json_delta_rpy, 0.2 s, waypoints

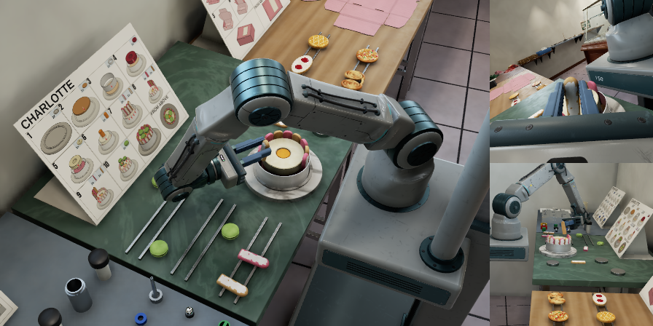R 360 62 139, -62 -78 0, -76 60 -26, 22. Base. Camera 40 898 1065, 27 -62 -74, -92 -39 -1

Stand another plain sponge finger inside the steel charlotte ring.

{"arm": {"position": {"x": 1.7, "y": -0.9, "z": -7.1}, "rotation": {"roll": 0.2, "pitch": 0.7, "yaw": -1.2}, "grip": 0.19}, "base": {"forward": -0.2, "left": 0.0, "turn_left": 0.0}}
